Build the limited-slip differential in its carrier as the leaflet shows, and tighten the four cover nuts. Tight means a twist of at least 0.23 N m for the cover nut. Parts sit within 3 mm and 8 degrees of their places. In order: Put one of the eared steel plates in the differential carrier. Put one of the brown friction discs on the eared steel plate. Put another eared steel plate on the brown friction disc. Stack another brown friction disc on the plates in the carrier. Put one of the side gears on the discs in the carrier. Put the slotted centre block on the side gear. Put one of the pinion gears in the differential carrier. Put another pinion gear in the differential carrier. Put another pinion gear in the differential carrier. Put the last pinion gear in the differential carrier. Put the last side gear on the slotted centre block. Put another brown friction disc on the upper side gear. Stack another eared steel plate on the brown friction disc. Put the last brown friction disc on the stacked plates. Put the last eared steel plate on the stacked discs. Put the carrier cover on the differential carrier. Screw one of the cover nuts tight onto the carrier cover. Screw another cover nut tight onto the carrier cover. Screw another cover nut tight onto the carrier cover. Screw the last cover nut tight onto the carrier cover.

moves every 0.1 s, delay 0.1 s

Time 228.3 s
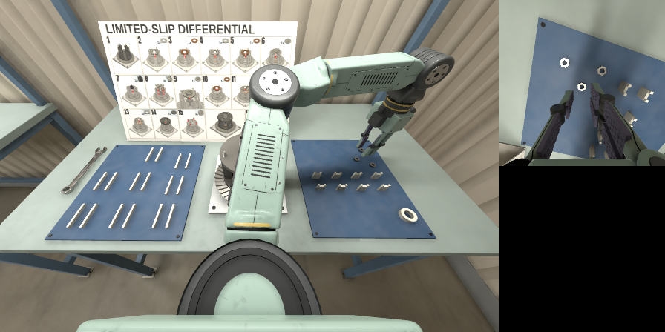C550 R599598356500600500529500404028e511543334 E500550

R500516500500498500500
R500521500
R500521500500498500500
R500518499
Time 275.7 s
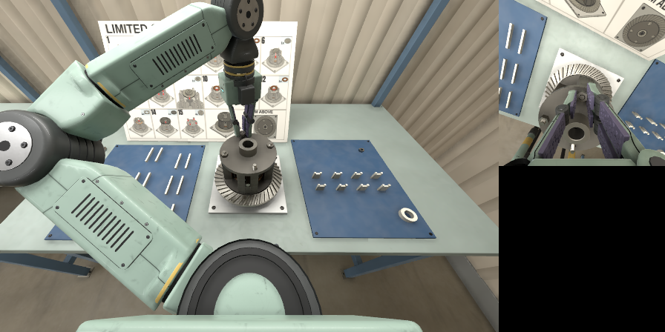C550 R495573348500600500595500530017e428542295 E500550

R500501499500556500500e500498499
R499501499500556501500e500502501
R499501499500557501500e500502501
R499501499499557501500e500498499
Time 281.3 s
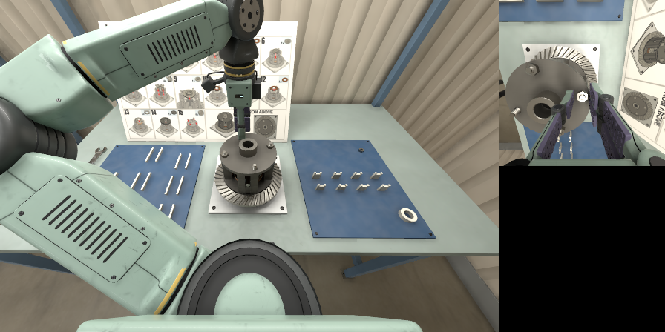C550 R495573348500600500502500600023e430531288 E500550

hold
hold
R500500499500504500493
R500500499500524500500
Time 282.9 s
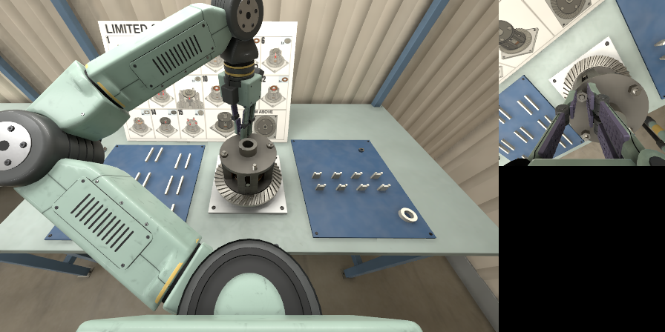C550 R495573348500600500575500434017e428543295 E500550

R499500500500558501500e501498500
R499500500500558500500e500501501
R499500500500558500500e500499499
R499500500500558501500e501497499
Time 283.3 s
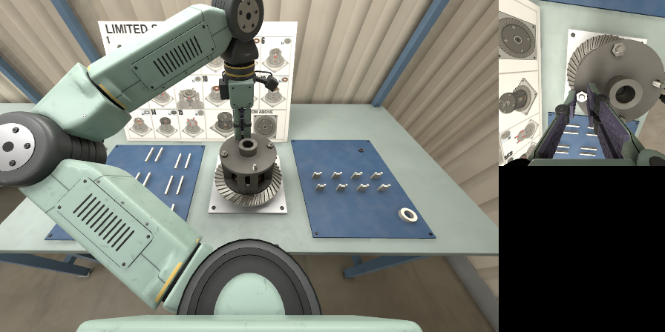C550 R495573348500600500500500400017e428543295 E500550

R499500500500559501500e501500501
R499500500500558500500e500499499
R499500500500558500500e500497498
R499500500500559501500e500499500
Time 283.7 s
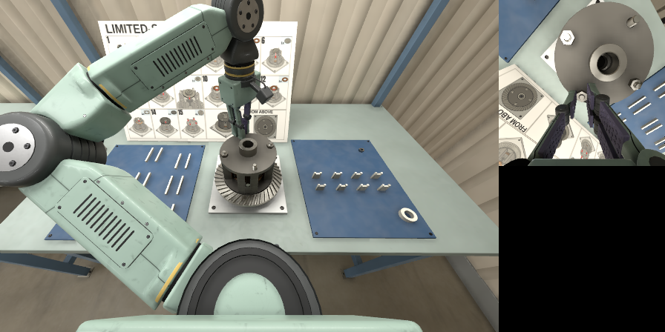C550 R495573348500600500425500434017e428543295 E500550

R499500500500558501500e500500500
R499500500500558500500e500502501
R499500500500556500500e500503502
R500500500500545501500
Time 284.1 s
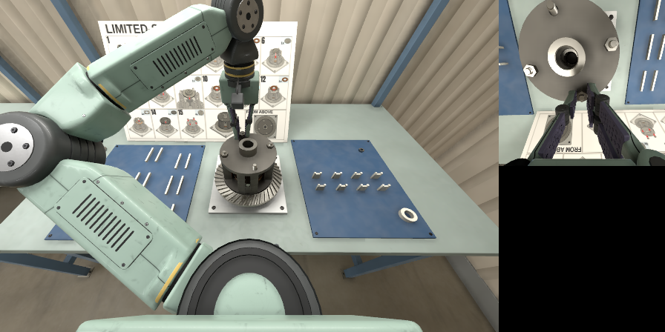C550 R495573348500600500401500515017e428543295 E500550

R500500500500532501510
R500500500500518500500
hold
R500500500500501500500
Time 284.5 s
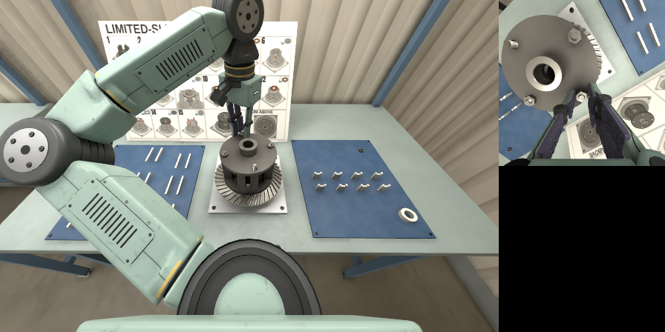C550 R495573348500600500419500559021e428547298 E500550

hold
hold
R500500500500476500500e500487491
R500500500500452500500
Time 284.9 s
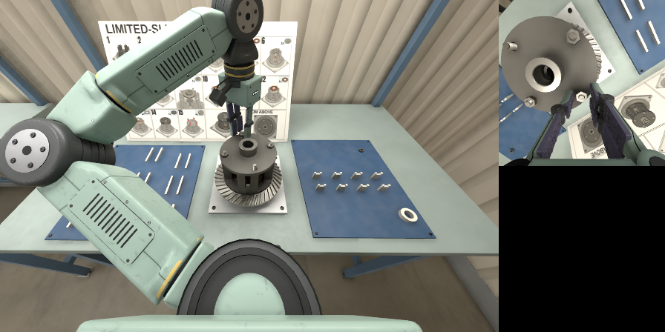C550 R495573348500600500419500558027e428547298 E500550

R500499499500443500500e503470480
R500499500500443500500
R500500500500443500500e503482488
R500500500501443500500e500497497
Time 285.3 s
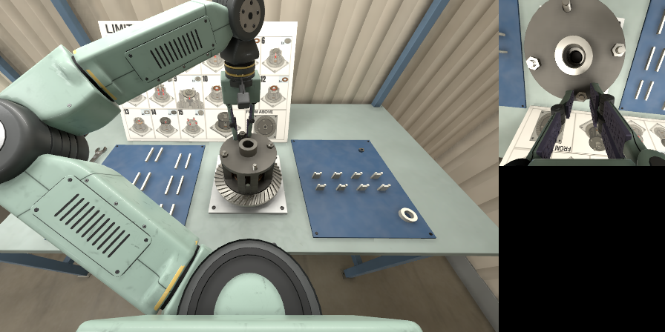C550 R495573348499600500402499479027e429535291 E500550

R500500500501442499500e500500499
R500500501500443499500e500500499
R500500500500441500500e500501501
R500500500500441500500e500499500
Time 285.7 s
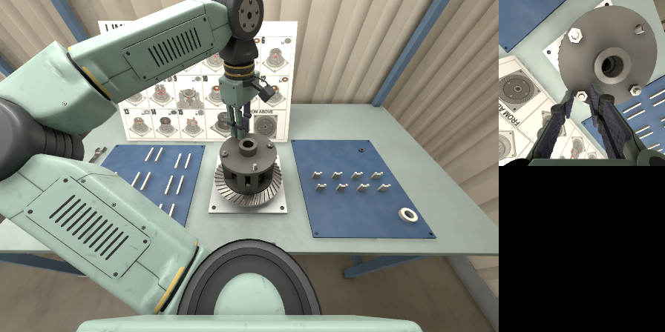C550 R495573348500600500442500419027e430534289 E500550

R500500500500442500500e500497498
R500500500500443500500e500500500
R500500500500442500500e499505503
R500500500500442500500e499502501
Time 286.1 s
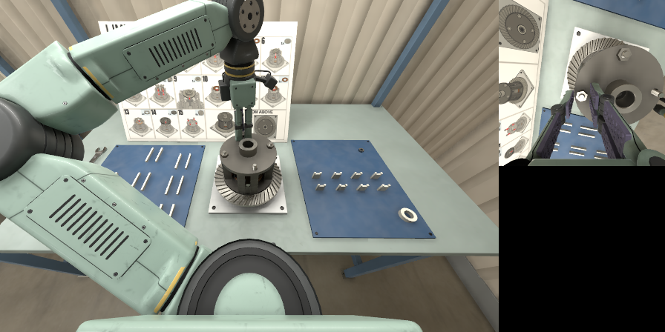C550 R495573348500600500534500406027e430534289 E500550

R500500500500443500500e500498498
R500500500500442500500e500500499
R500500500500443500500e500501500
R500500500500441500500e500498498
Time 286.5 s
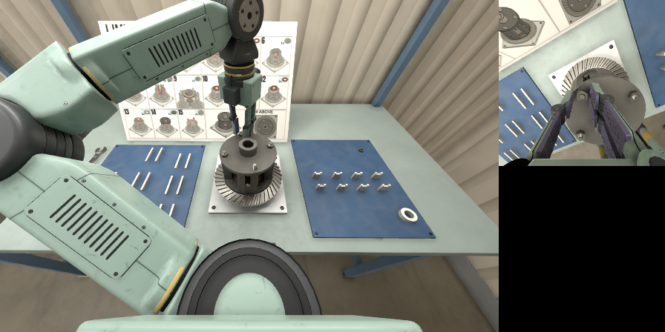C550 R495573348500600500588500453027e430534289 E500550

R500500500500442500500e500499499
R500500500500442500500e499504503
R500500500500443500500e499503502
R500500500500443500500e501497499
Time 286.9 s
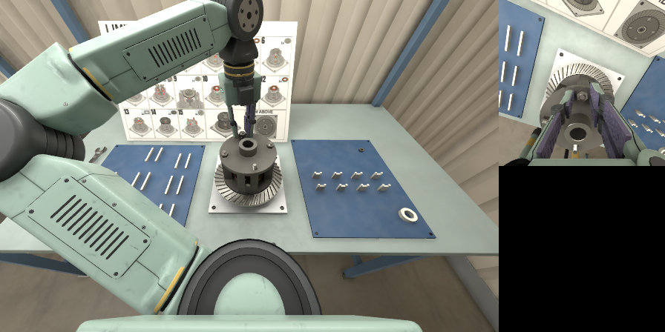C550 R495573348500600500589500546027e430534289 E500550

R500500500500443500500e500499499
R500500500500443500500e500501501
R500500500500453500500e500501501
R500500500500464500500
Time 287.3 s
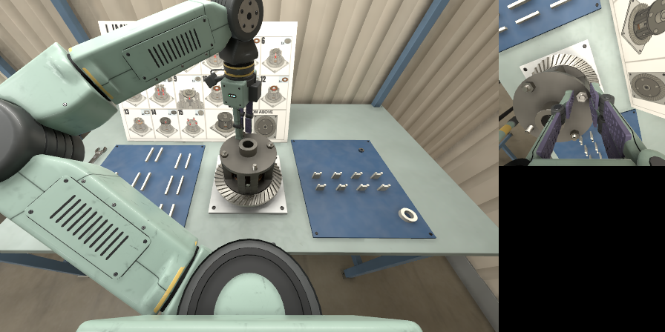C550 R495573348500600500527500596027e430534289 E500550

R500500500500480500500
hold
R500500500500499500500
hold
